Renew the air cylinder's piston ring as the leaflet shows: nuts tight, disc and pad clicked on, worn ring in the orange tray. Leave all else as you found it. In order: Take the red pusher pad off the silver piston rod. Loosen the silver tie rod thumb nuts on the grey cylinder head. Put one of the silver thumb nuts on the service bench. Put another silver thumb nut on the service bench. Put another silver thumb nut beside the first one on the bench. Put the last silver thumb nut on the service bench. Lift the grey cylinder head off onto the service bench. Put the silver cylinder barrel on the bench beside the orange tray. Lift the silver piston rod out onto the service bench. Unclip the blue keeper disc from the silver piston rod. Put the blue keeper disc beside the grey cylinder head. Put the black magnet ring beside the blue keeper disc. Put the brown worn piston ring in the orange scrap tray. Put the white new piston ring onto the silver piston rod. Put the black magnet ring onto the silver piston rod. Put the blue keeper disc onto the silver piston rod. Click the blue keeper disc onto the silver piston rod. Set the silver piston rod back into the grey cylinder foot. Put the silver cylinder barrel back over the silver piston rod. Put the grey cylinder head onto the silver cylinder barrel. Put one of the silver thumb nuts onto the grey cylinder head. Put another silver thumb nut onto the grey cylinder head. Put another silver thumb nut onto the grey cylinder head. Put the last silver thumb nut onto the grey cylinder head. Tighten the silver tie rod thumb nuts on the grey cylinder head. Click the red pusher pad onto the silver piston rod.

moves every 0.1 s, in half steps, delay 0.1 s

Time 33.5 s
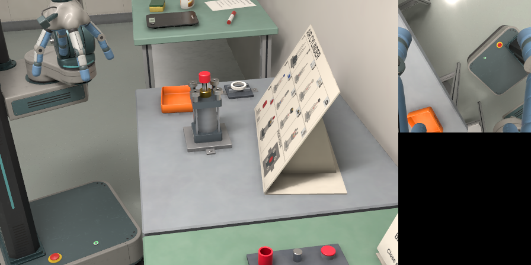C531 R415629559500600500452500588160t500407658i593500658m500593658r407500658e401573625

hold
R500500500500488500500
R500500500500470500500
R500500500500448500500
R500498500500430500500e500500509
R500498500500420500500
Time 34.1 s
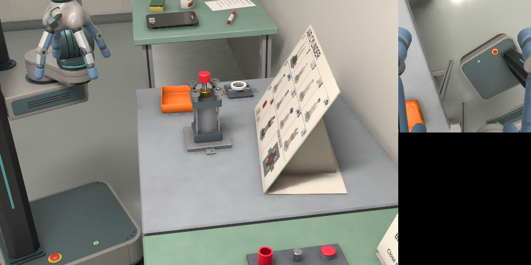C531 R415629558500600500430500571160t500407658i593500658m500593658r407500658e400572625

R501498502500416500500e503500510
R498498501500416500500
R500498500500416500500e497500508
R500500500500416500500
R500498500500416500500
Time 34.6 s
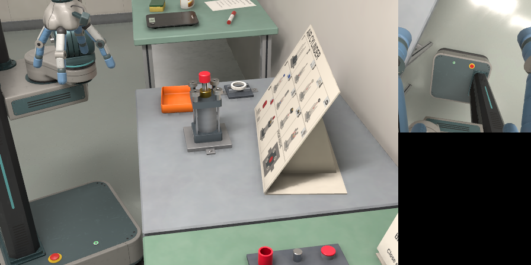C531 R415629559500600500400500501160t500407658i593500658m500593658r407500658e399572627

R500496500500416500500
R498496501500416500500
R500498500500416500500
R500498500500418500500
R500498500500418500500
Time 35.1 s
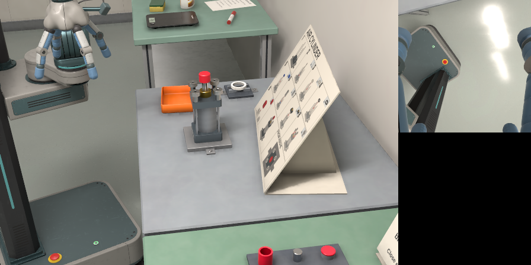C531 R415629559500600500429500430160t500407658i593500658m500593658r407500658e396572628

R500500500500418500500
R498502501500430500500
R500502500500448500500
R500502500500470500500
R500502500500488500500
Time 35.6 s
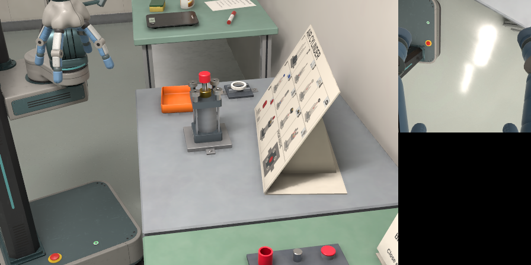C531 R415628559500600500483500401160t500407658i593500658m500593658r407500658e393572627

hold
R500502500
hold
B500500501
B500500506
B499500515
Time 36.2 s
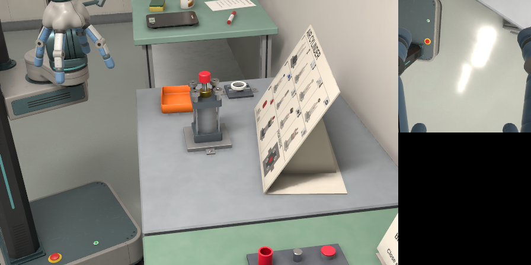C531 R415629559500600500485500401160t500407658i593500658m500593658r407500658e393572627

B498500525
B498500535
B497500543
B496500551
R501498502 B496500558
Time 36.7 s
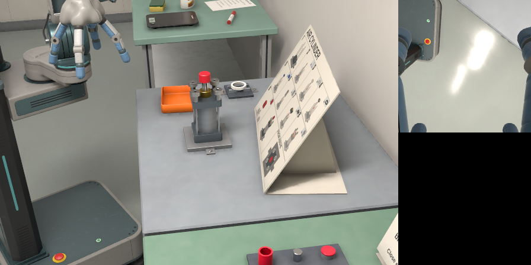C531 R425629566500600500498500400160t500407658i593500658m500593658r407500658e394572630

B496500565
B495500570
R500500500 B495500574
B495500577
B495500580
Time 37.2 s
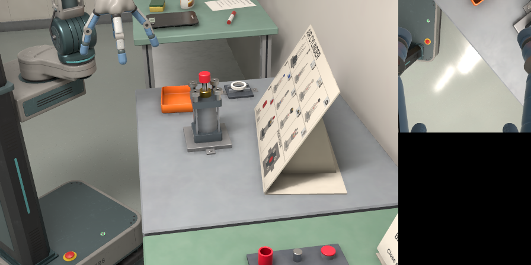C531 R442629586500600500524500403160t500407658i593500658m500593658r407500658e396572640

B494500581
B494500580
B495500578
B495500575
B495500571
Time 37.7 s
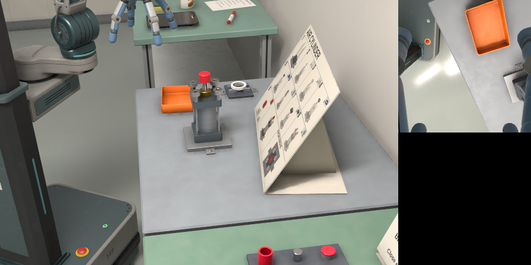C531 R455629614500600500552500414160t500407658i593500658m500593658r407500658e395572651

B495500565
B496500559
B497500552
B497500543
B497500534
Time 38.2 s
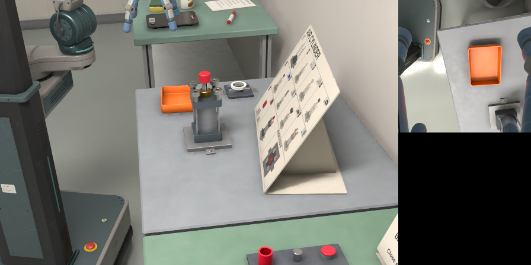C531 R458629637500600500570500428160t500407658i593500658m500593658r407500658e391572660

B498500525
R499502498 B499500516
R501502497 B499500506
R501500497 B492500500
B479500498
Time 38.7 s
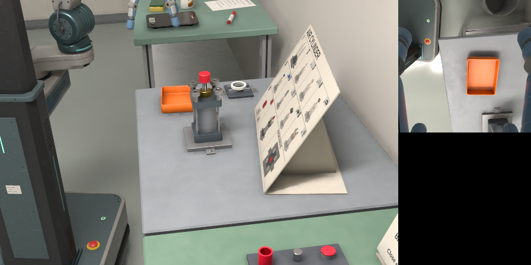C531 R458629643500600500574500433160t500407658i593500658m500593658r407500658e389572662

B465500500
B454500501
B446500501
B442500501
B442500500
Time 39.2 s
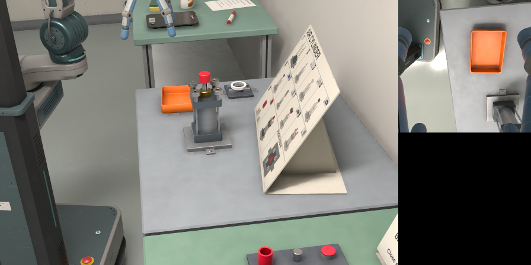C531 R456629619500600500574500433160t500407658i593500658m500593658r407500658e388572642

B446500500
B454500500
B465500500
B479500500
B492500499
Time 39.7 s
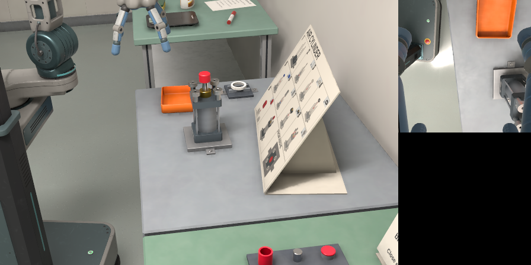C531 R454629594500600500574500433160t500407658i593500658m500593658r407500658e385572615

B499500494
B500500485
B499500474
R498500496 B498500465
B498500458
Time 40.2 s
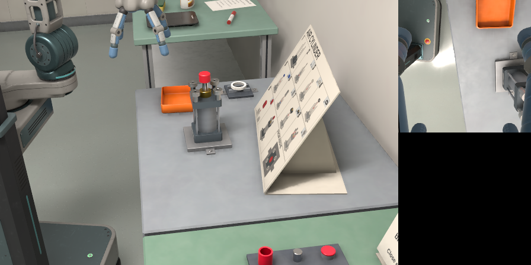C531 R454629587500600500571500429160t500407658i593500658m500593658r407500658e386572611

B497500451
B496500445
R501500497 B496500439
B496500433
B496500428
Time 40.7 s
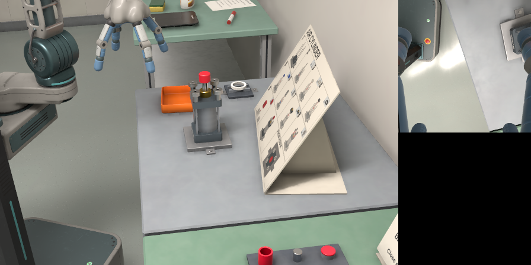C531 R450629563500600500554500416160t500407658i593500658m500593658r407500658e388572600

B496500425
B495500422
B495500420
B495500419
B495500419
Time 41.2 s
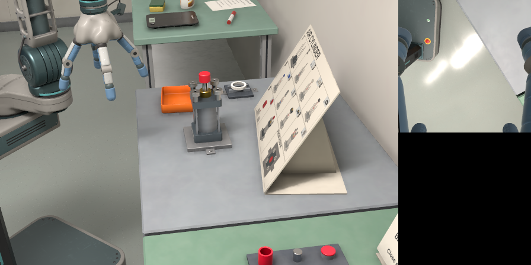C531 R436629530500600500528500404160t500407658i593500658m500593658r407500658e388572585

B495500420
B495500422
B495500426
B495500431
B496500436
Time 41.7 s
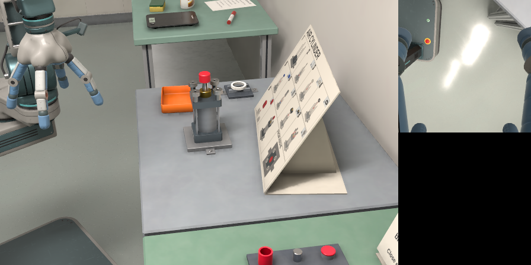C531 R413629504500600500498500400160t500407658i593500658m500593658r407500658e383572570

B496500441
B497500448
B497500456
R501500502 B498500465
B498500473
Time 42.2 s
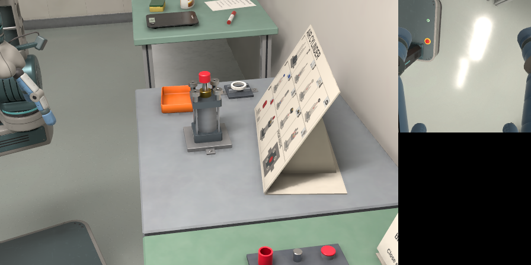C531 R394629490500600500478500402160t500407658i593500658m500593658r407500658e377572560

B499500482
B499500490
R503498501
hold
hold
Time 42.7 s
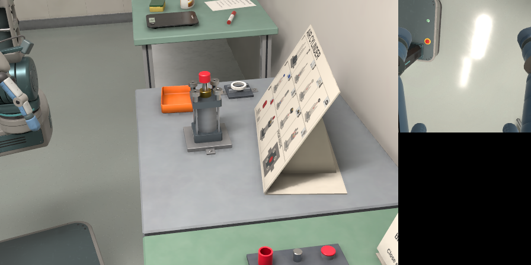C531 R388629487500600500473500404160t500407658i593500658m500593658r407500658e375572557

hold
hold
R507482505500490500500t500501500i499500500m500499500r501500500
R518464514500478500500t500506502i491500503m500491503r509500503
R539460530500468500500t500505500i495500500m500495500r505500500
R558464547502460499500
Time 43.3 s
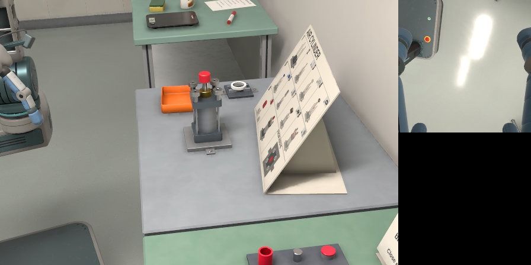C531 R390625488500600499481499402160t500408658i591500658m500591658r409500658e375572558

R573474560500454500500t500502498i499500498m500499498r501500498
R581482565500454500500t500503499i498500499m500498499r502500499
R584490568500456500500t500505500i496500500m500496500r504500500
R584496568502458499500t500506500i492500500m500492500r508500500
R584500568502460499500t500506500i496500500m500495500r505500500
